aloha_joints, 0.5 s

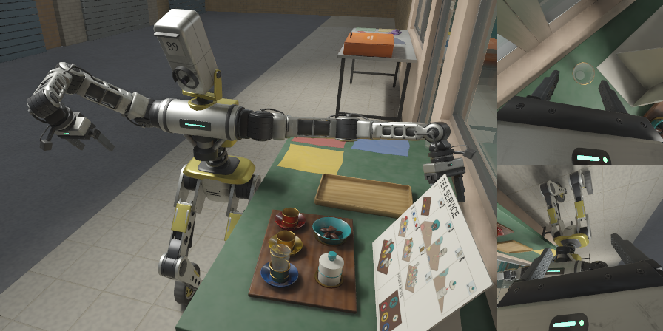R joints -46 142 52 82 153 -112 40, 369 -217 265, -57 17 -81, -10 -98 -14, 110. L joints 100 110 -78 49 -94 76 -25, 151 835 137, 39 31 -87, 63 -78 0, 75. Torso joints 292. Base. Camera 1271 555 755, -85 -26 -45, -30 95 0
[1.738, 1.928, -1.356, 0.851, -1.648, 1.333, -0.445, 0.68, -0.797, 2.484, 0.910, 1.427, 2.669, -1.950, 0.705, 1.00, 0.292, 0.000, 0.000, 0.000]

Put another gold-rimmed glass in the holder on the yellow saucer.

[1.777, 1.892, -1.515, 0.813, -1.578, 1.231, -0.444, 0.68, -0.797, 2.483, 0.910, 1.427, 2.669, -1.950, 0.705, 1.00, 0.292, 0.000, 0.000, 0.000]
